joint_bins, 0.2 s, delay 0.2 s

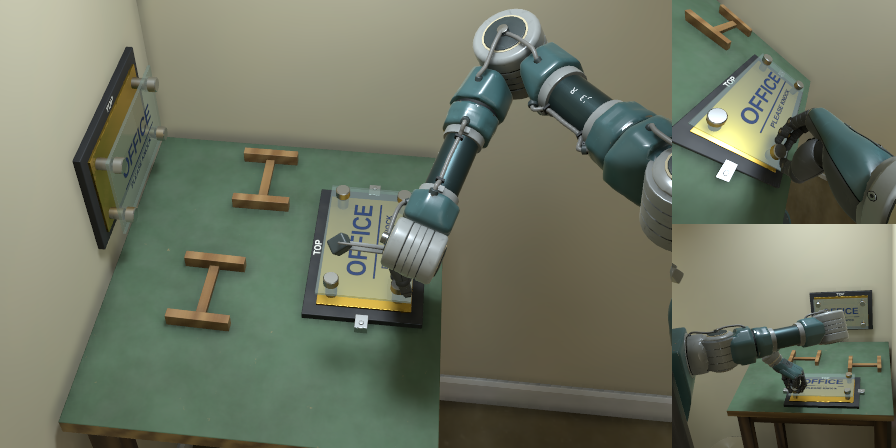R joints 79 79 -108 126 59 -104 163, 318 -380 906, 0 0 -100, -35 -94 0, 14, tips 3 32 122, 25 62 124, 5 60 124, -10 41 57, -22 40 52. Torso joints 750. Base. Camera 597 399 1919, -15 -67 -73, -98 21 1

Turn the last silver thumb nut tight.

128 128 128 128 128 128 128 110 135 120 130 127 139 129 129 136 129 128 127 131 128 127 130 128 128 128 128
